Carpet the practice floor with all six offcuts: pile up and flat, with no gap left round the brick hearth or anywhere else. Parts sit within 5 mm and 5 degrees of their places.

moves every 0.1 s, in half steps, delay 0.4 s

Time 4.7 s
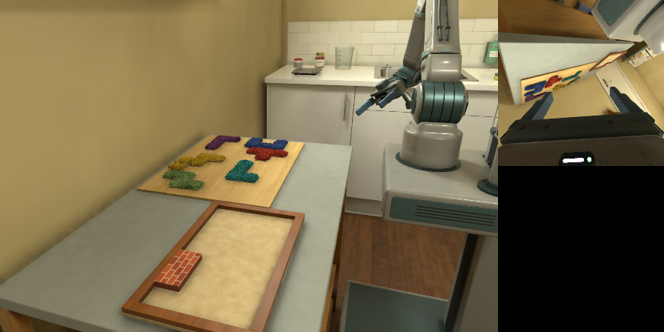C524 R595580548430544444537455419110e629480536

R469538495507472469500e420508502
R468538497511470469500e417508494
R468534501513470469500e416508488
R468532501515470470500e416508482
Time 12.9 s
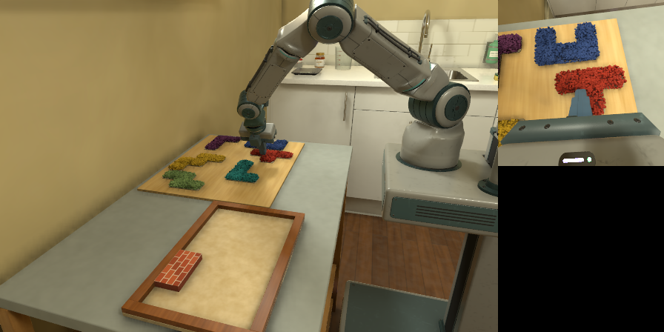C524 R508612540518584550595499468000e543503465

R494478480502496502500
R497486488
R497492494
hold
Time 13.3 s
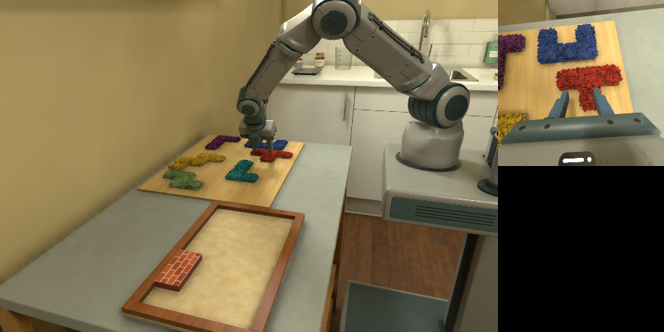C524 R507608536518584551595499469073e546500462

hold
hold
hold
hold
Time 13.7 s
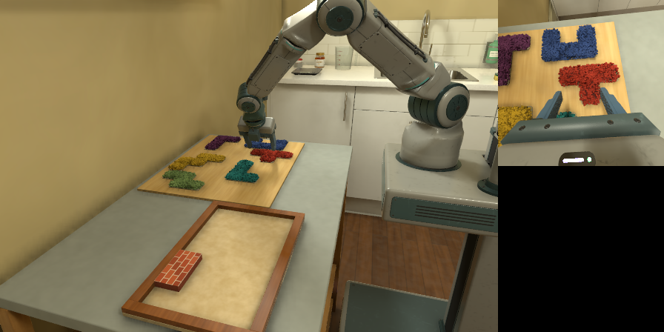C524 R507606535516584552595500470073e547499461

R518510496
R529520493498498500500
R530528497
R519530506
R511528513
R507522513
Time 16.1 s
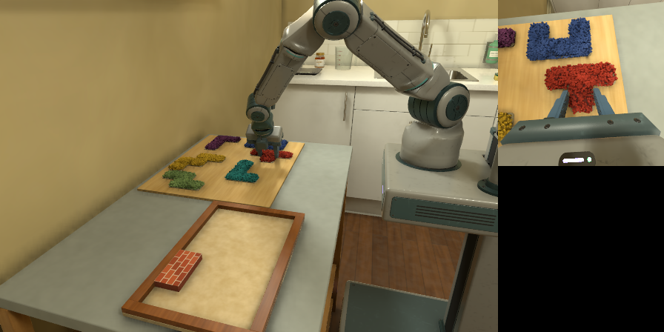C524 R513614536515585551596500472047e545501461

R493428473500490500500
R487426445500480498500
R476446416500470500500
R472476398500464500500
R470496390502460500500
R471500388502458500500
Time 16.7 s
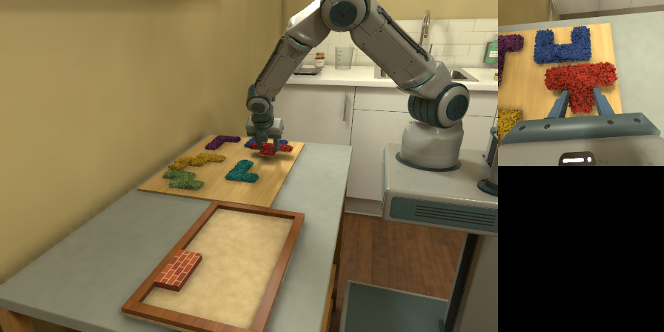C524 R512603533512585552597500476047e553492458

R471500388500458500500
R472500390500460500500
R470500390500460500500
R470502390500458502500e533494471
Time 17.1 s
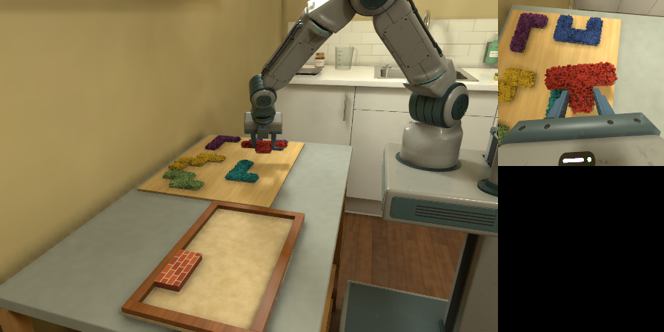C524 R506598513499584554600500502047e563488447

R470500390500458502500
R472500390500460500500
R469500388500460500500
R471500388500458500500
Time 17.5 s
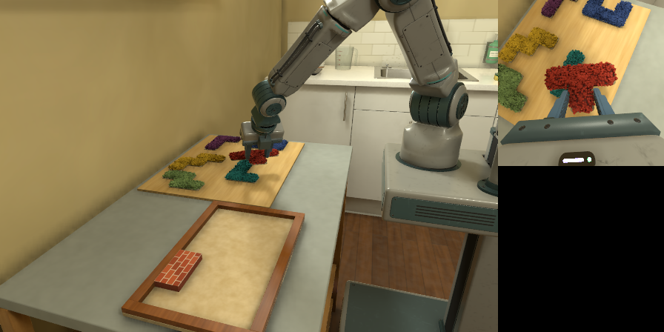C524 R501598490484584551595500530047e570487439

R471500388498458502500
R471500388498458502500
R471500388500460500500
R471500386500460500500
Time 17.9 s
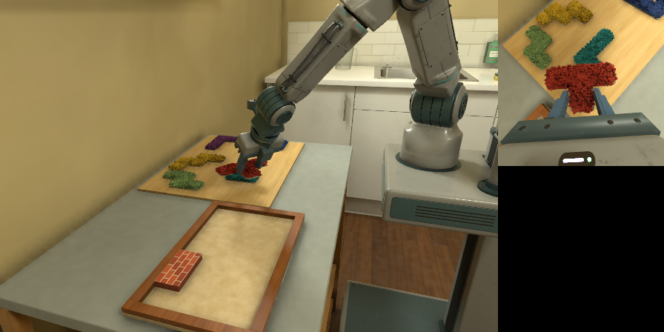C524 R495598468469584545583500556047e575487434

R471500388500458502500
R471500388498458502500
R474502390498460500500
R474508398500462500500
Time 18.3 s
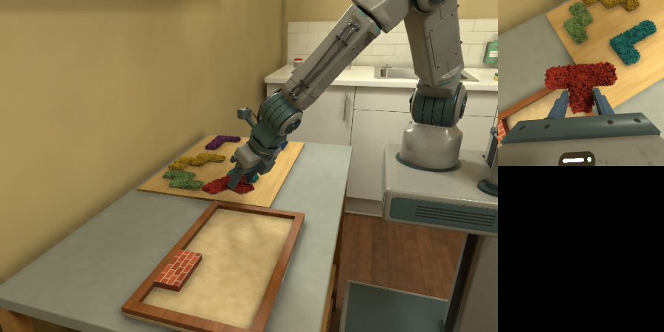C524 R489598445458584534564501577047e577489430

R483522429500472500500
R490532463498486502500
R497526490
R498512498
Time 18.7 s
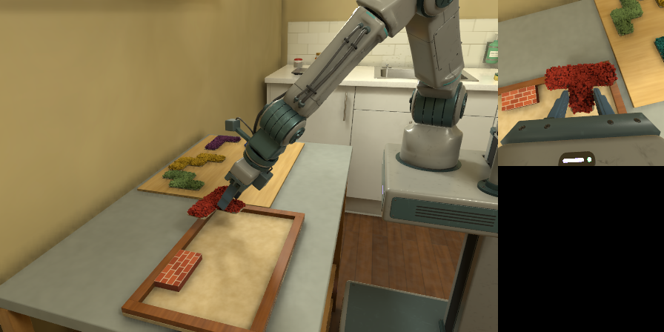C524 R484599422449584520539501592047e576491428

R500502502500500500500
hold
hold
hold
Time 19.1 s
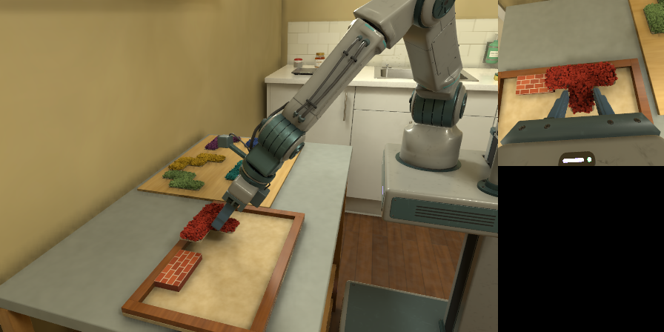C524 R482604415447583515530502595047e574495425

R503510506502500498500
R505520510504500496500
R505526508
R502524504
R500522502
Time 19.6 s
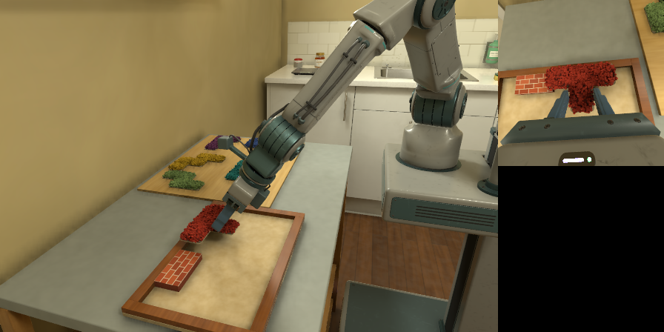C524 R482604415447584515530502595047e574495425

R500520500
R498516500
R498512498
R496510500
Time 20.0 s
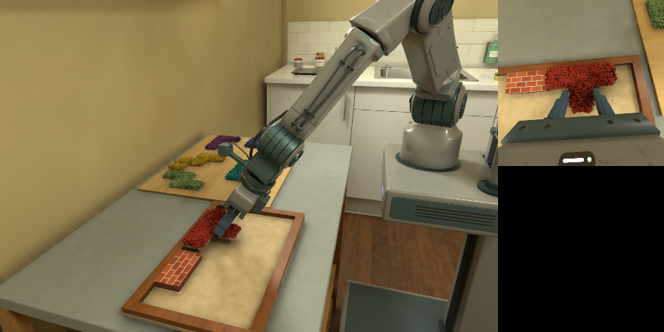C524 R482609416449584516530500595047e572498423

R498508500
R500504500
hold
hold
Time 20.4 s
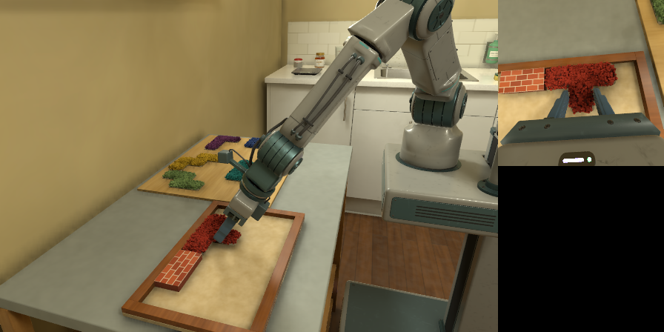C524 R482612416449584516530500595047e571500422

R500502502500500500511
R500502500
hold
hold
R500486500
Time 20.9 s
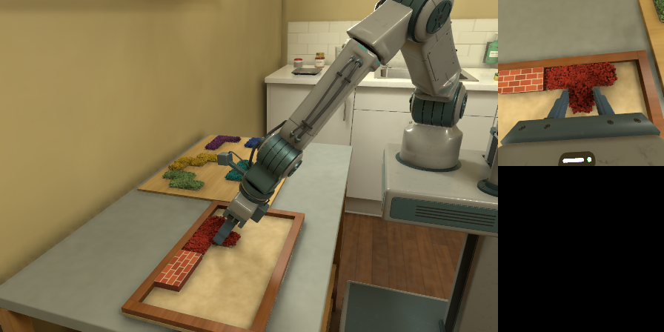C524 R482613416449584516530500595047e571500422

R500462502
R498440520500506500515
R493430553500514500500
R488444588500524500500
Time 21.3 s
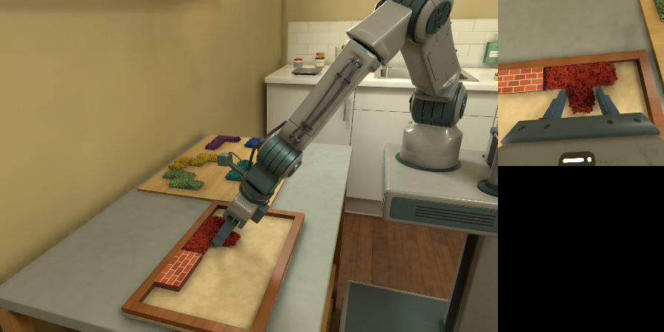C524 R482613416449584516530500595058e571500422

R486470612500530502500
R485494622502534502500e478494526
R484500624502536502500e472502527
R484500626502536502500
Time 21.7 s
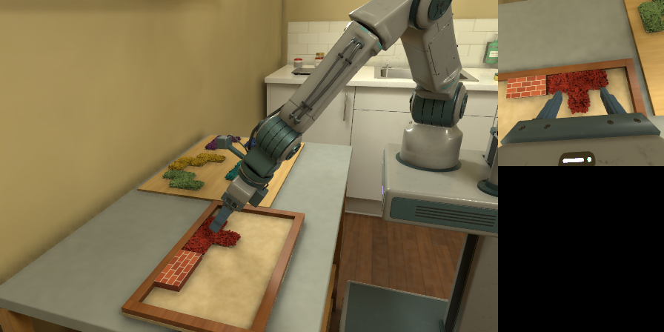C524 R481601423450584519536500593073e573492429

R486500624502536502500
R485498622502536502500
R483500622500536502500
R484500624502534502500
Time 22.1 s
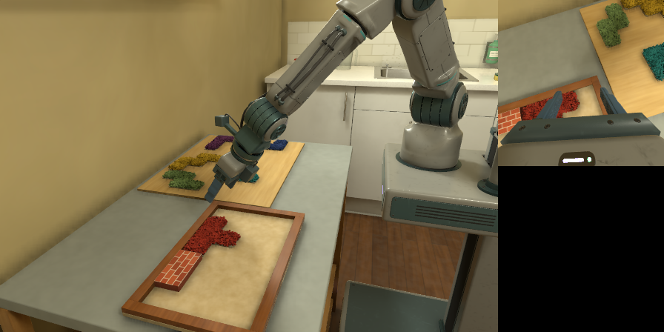C524 R477599447455583531557500582073e568492435

R486500624502534500500
R485498622502534500500
R485498622502536502500
R485500622502536502500
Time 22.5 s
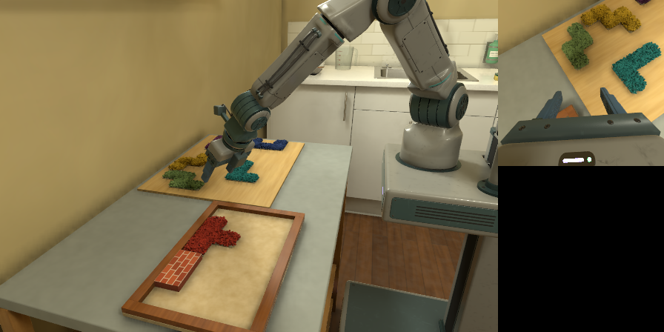C524 R474599472463583542576500565073e561494441

R487500622502536502500
R487500622502534502500
R487500622502534500500
R485498620502534500500
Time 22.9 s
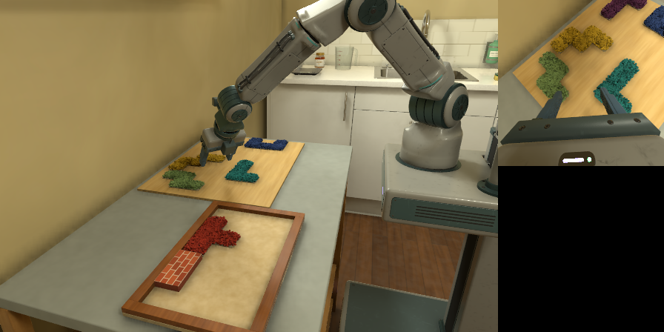C524 R471599497474582551589500545073e552498449

R485498622502534500500
R485500620502534502500
R487500620502534502500
R487500618502534500500
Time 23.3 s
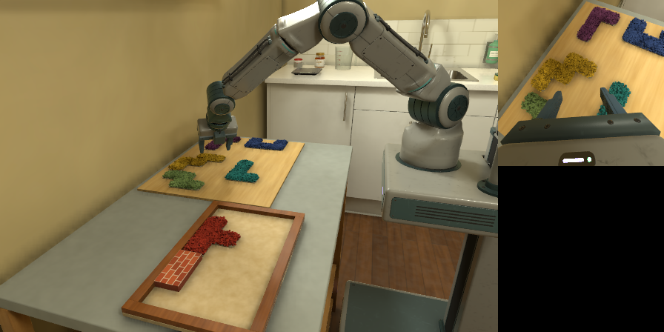C524 R468599521488581557598500522073e542505460

R487500618502534500500
R487506616502532500500
R491514613502530500500
R497522595502522500500
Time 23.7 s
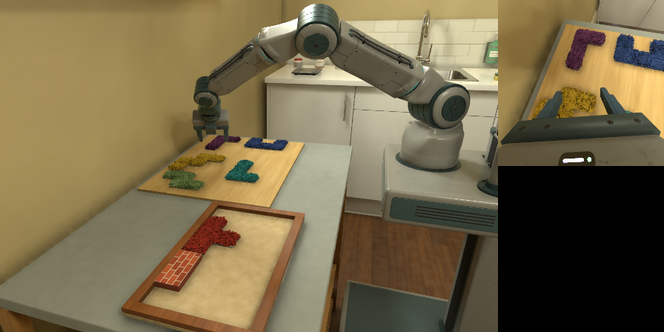C524 R465599545502580560600500498073e534516475

R502530564502512502500
R501524532
R499514512
hold
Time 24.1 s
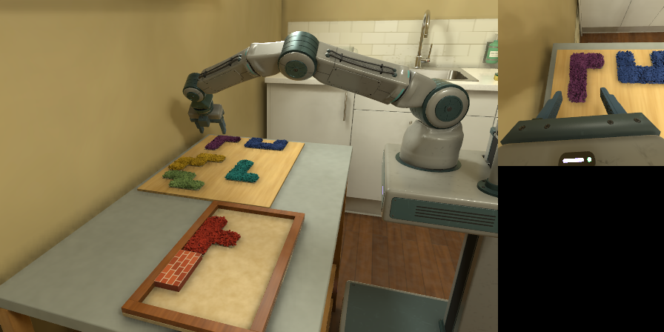C524 R463601568516580558597499475073e528534496

hold
hold
hold
hold
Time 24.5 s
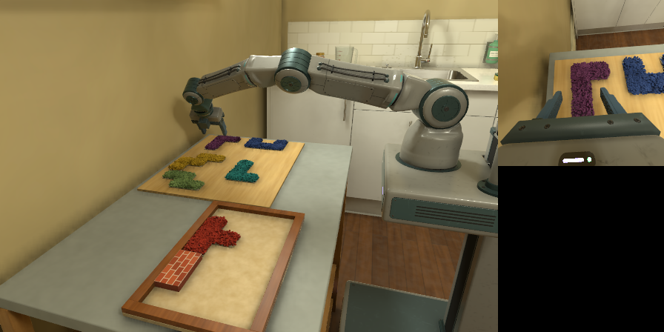C524 R463605575517579558596500472073e528538499

R503510510498502500500
R508520521498504500500
R509528527
R508528523500502500500
R505522516
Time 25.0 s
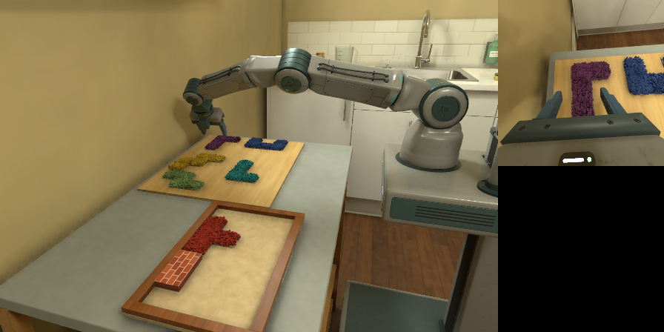C524 R463605575517579559596500472073e528538500

R503516512
R503510508
hold
hold
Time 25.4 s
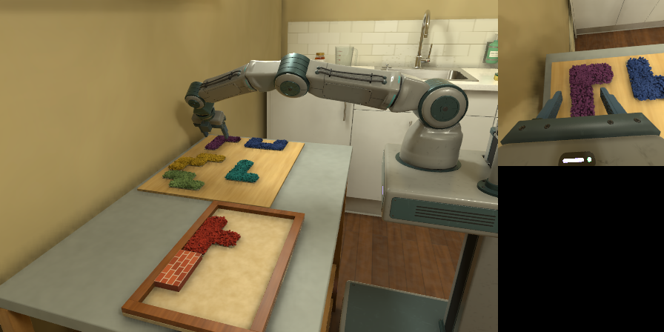C524 R465610580518580558595500470073e528543504

R500498498500500500484
hold
hold
R500500500
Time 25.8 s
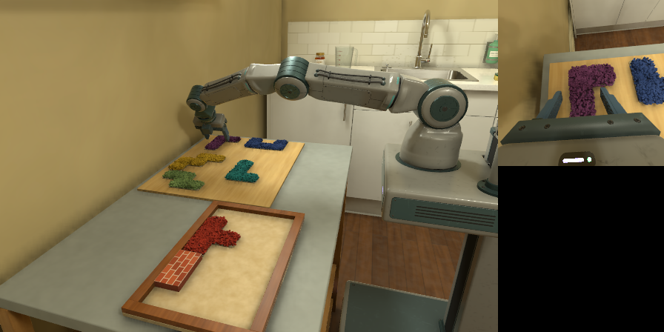C524 R465612581518580558595500470073e528544504

R500500500500500500496
hold
R500500500500500500460
R500500500500500500460
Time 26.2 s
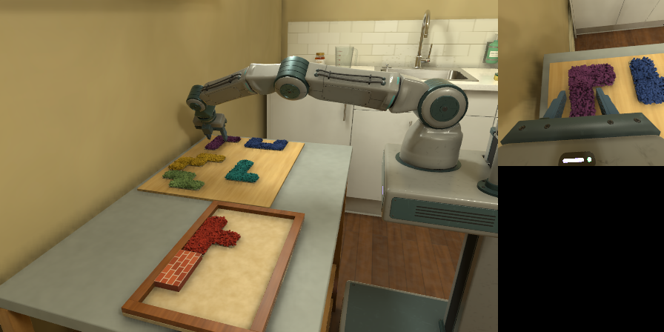C524 R465612581518580558595500470057e528544504

R500500500500500500490
R500500502500500500490
R500500502500500500490
hold
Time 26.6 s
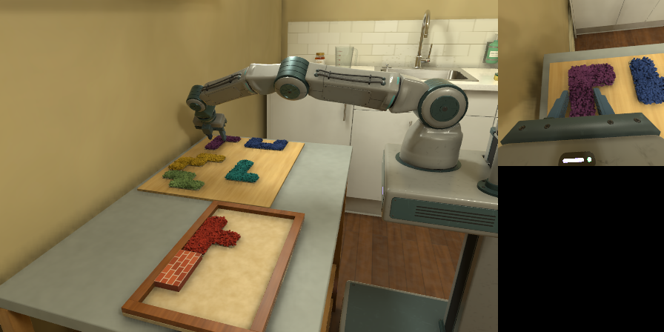C524 R465612581518580558595500470047e528544504

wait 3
R502476500
R502450496500498500500
R504428474500488500500
R505432445500478500500
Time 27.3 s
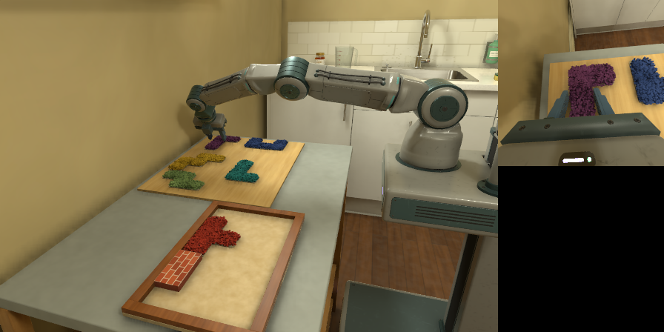C524 R465612581518580558595500470047e528544504

R509452421500468500500
R512480411500462500500
R511498407500460500500
R511500405500460500500
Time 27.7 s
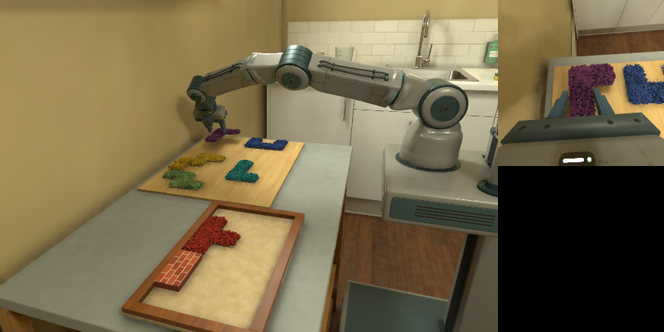C524 R466601576513580559597500478047e530530497

R513500408500460498500
R513500408500460498500
R511500407500460500500
R511498405500460500500
